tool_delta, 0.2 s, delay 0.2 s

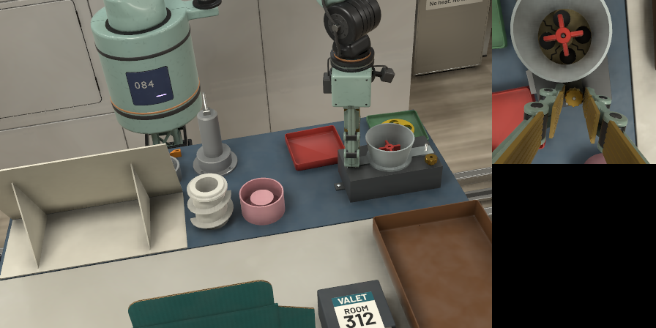R 150 936 1171, 0 100 0, -17 0 -99, 31. Camera 1037, -6 63 78, 99 10 0

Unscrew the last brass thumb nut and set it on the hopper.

R500500500500500547486
